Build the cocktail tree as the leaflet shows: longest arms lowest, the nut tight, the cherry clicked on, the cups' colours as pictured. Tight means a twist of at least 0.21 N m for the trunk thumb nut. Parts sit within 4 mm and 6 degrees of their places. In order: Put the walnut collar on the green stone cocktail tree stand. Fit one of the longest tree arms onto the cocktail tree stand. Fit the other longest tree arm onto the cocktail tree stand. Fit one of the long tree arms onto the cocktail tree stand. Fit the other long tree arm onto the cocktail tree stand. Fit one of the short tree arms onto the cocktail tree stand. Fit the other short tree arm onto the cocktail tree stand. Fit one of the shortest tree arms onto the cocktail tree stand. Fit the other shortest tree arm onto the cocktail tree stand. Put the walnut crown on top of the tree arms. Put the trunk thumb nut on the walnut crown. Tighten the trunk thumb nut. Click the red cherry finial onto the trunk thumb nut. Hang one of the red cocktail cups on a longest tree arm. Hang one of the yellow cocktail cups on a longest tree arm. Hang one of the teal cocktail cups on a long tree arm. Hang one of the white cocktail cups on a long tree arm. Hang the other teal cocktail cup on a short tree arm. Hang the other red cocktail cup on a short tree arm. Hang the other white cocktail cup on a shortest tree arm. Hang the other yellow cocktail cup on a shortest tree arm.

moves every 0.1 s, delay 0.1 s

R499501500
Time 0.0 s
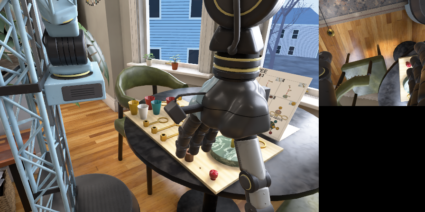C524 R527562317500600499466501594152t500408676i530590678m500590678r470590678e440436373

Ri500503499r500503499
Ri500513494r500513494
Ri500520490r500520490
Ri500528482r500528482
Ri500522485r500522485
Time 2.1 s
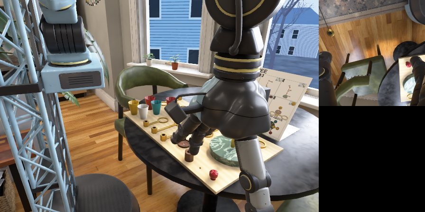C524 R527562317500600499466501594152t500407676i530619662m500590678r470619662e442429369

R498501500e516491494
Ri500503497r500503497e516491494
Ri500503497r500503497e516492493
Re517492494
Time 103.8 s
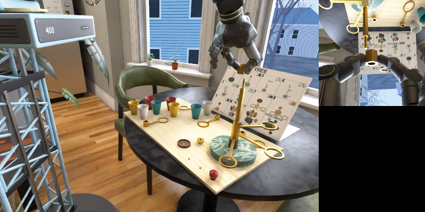C524 R572538415541584535445492583017t500478675i530594676m500519677r470596676e486382392

R502504498
R500502500500500499500
hold
hold
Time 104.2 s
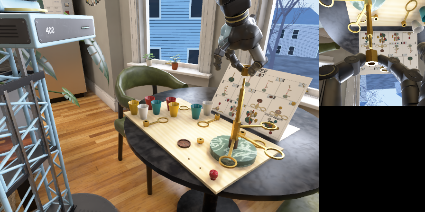C524 R573540415542584536444493583017t500478675i530594676m500519677r470596676e486382392

R500502497501501499500
R500505497501502499500
R500510497501503499500
R500514497501503498500
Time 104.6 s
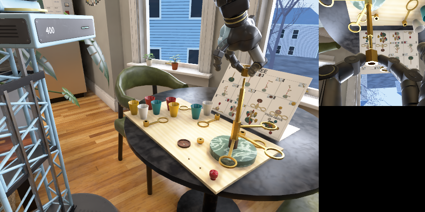C524 R573540415543583536445493583017t500478675i530594676m500519677r470596676e487383391

R500518498
R500519498
R501519498
R501517498
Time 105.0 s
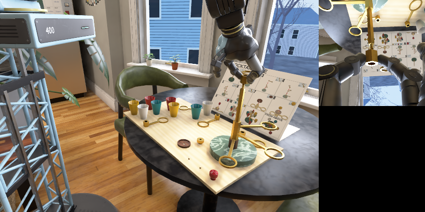C524 R572547414545582535447493585017t500478675i530594676m500519677r470596676e491387390

R501514498
R501513498
R501512498
R501514498
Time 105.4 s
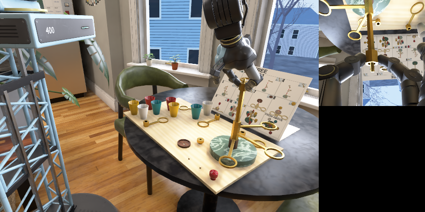C524 R572554415545582535447492585017t500478675i530594676m500519677r470596676e496392390

R501519498
R501526498
R501534498
R501538498
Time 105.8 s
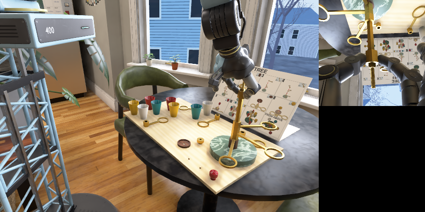C524 R572561415545582535447493585017t500478675i530594676m500519677r470596676e500398391

R501539498
R501536498t500518493m500471486r500499500
R501529498
R501521498
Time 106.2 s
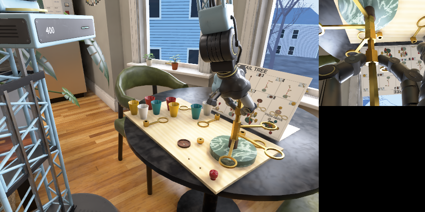C524 R572579415545582535447492585017t500478675i530594676m500519677r470595676e511413393

R501513498
R501508498
hold
hold
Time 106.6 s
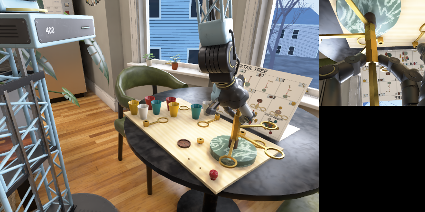C524 R572583415545582535447493585017t500478675i530594676m500519677r470595676e512416394

Rt500509497m500484494
Rt500501500m500499500
Rt500499500m500501500
hold
Rt500499500
Rt500498500i500502499m500500499r500502499
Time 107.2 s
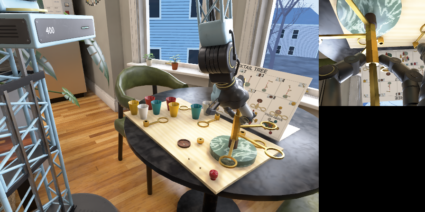C524 R572584414545582535447493585022t500477675i530594676m500522677r470595676e512416394

Rt500494500i500504498m500504500r500504498
Rt500491500i500514493m500507500r500516492
Rt500493501i500522488m500507501r500520489
Rt500497501i500520488m500504501r500518489
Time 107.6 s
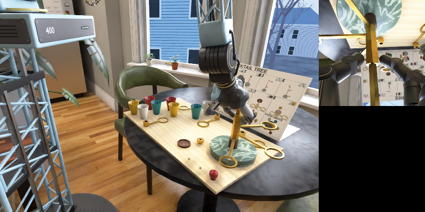C524 R572584414545582535447493585034t500470675i530607670m500528677r470609670e512416394

Rt500499501i500515489r500514489
Ri500509493r500510492
Ri500506495r500505496
Ri500504497r500505496
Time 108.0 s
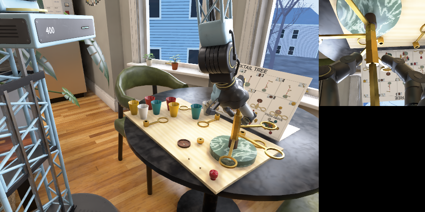C524 R572584414545582535447493585037t500469676i530622659m500529678r470620662e512416394

Rr500504496
R499499498
R497495496r500503497
R490489495500499500500r500503497
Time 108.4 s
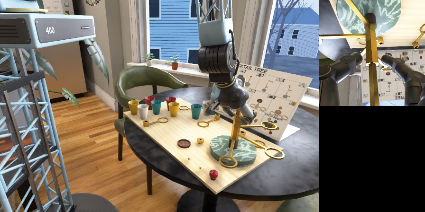C524 R572583414545582535447493585037t500469676i530624658m500529678r470621660e512415394

R479484495500497500500i500501499
R470484503500493500500
R465488517500487500500r500503497
R469495531500481501500i500502498
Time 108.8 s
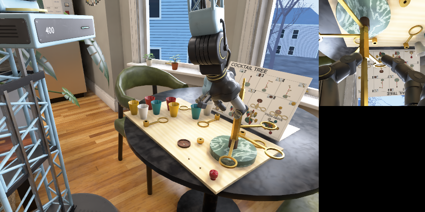C524 R562577415543582538441493581037t500469676i530623658m500529678r470620661e508409393

R478501542500477501500
R492506548500476501500r500503497
R508508551501476501500
R520510551501475501500r500503497
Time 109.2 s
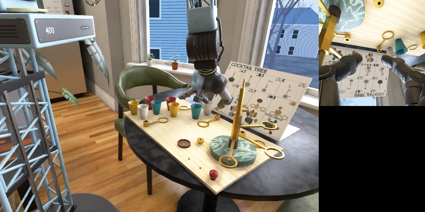C524 R554577436525583550416493554037t500469676i530623659m500529678r470618662e509409400

R528512550500474500500r500506494
R532515547500474500500
R535518546500474500500
R535520541500475500500
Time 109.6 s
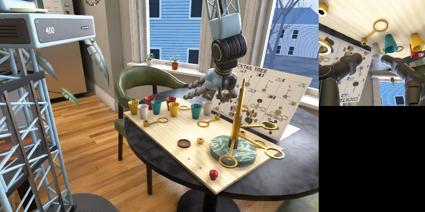C524 R564582455507583556403493522037t500469676i530623659m500529678r470619662e513417410

R534519536500476500500
R533519531500477500500
R531519525500479499500
R528520521500480499500
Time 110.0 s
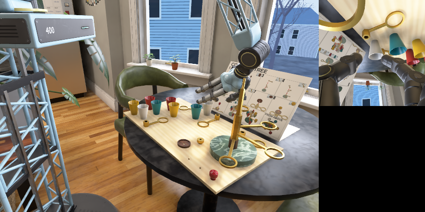C524 R578590472486583554401492486037t500469676i530623659m500529678r470619662e519436426

R522521516500480499500
R510526511500479499500
R499527506500479499500
R492521501500484499500r500503497
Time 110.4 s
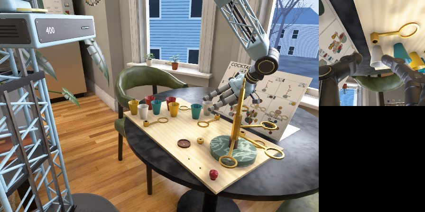C524 R584601479468583545412492452037t500469676i530623659m500529678r470619662e522462435

R491513498501491499500r500506495
R494506497501496499500
hold
hold
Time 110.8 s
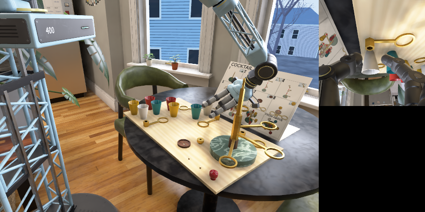C524 R582604478465583542417493445037t500469676i530623659m500529678r470624658e522465436

hold
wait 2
R499500499
hold
hold
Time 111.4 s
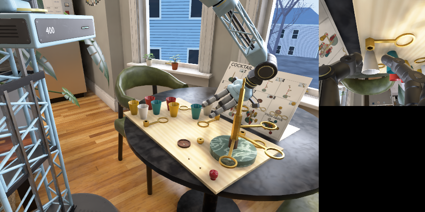C524 R582604478465583543417493445037t500469676i530623659m500529678r470625657e522465436

hold
R498505502
R496510506
R493517511500499500500
R492523513
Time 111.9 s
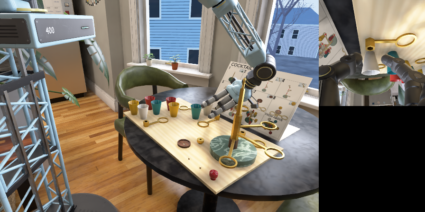C524 R581606480465583543417493445037t500469676i530623659m500529678r470625657e522468438

R493525511
R496522506500500500500
R498516501
R499510499
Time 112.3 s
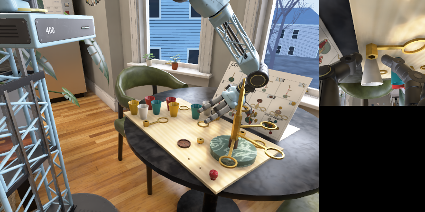C524 R578616485464583542418493444037t500469676i530623659m500529678r470625657e521476440

hold
R500501499
hold
hold
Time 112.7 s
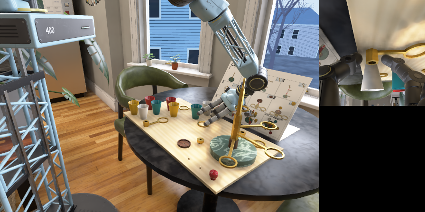C524 R578618485464583542417493444037t500469676i530623659m500529678r470625657e521477440

Rt500502500i500502498m500498500
Rt500506500m500495500
Rt500509500m500491500
Rt500501500m500497500
Rt500507498i500501499m500489497r500498501
Rt500515495i500498502m500477491r500495504
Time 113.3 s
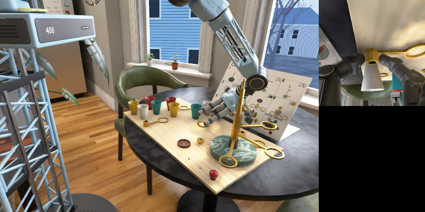C524 R578618485464583542417493444026t500474676i530622659m500523678r470625657e521477440

Rt500524490i500495504m500466484r500492506
Rt500521491i500492506m500470486r500492506
Rt500519492i500492506m500472487r500492506
Ri500494504r500492505
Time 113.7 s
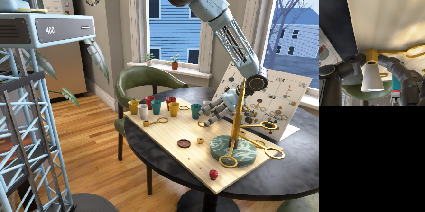C524 R578618485464583542417493444018t500478675i530613667m500519677r470616664e521477440

Ri500498501r500492505
Rr500492505
Rt500519492i500502499m500471487r500492505
R499501499t500520492i500506496m500470486r500507496
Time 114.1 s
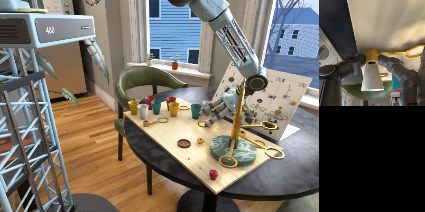C524 R578618485464583542417493444018t500478675i530605672m500519677r470608669e521477440

Ri500511492r500514491
Ri500512491
Ri500511491r500513490
Ri500508494r500509492
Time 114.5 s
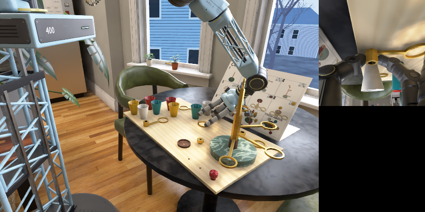C524 R578618485464583542417493444018t500478675i530611668m500519677r470617663e521477440

hold
Ri500504497
hold
hold
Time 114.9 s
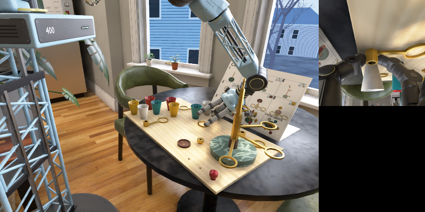C524 R578618485464583542417493444018t500478675i530619663m500519677r470626655e521477440

hold
R499497499
R499493498
R500483498
R500473497
R500460495500501500500
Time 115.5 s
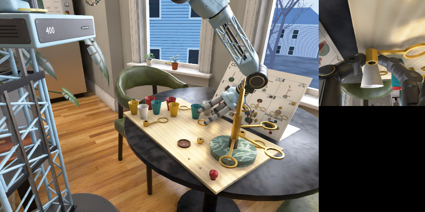C524 R578614485464583542417493444018t500478675i530619663m500519677r470626655e521473440

R499452492500503500500e495462509
R498448488500508500500e493454506
R497448483500513501500
R497449478500519501500
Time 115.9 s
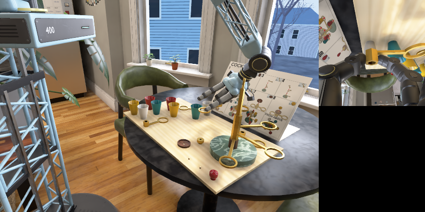C524 R578592481469584545413494452018t500478675i530619663m500519677r470626655e519446437

R498451475500524501500e484448503
R497455473500526501500
R496459473500526501500
R496463469500525501500
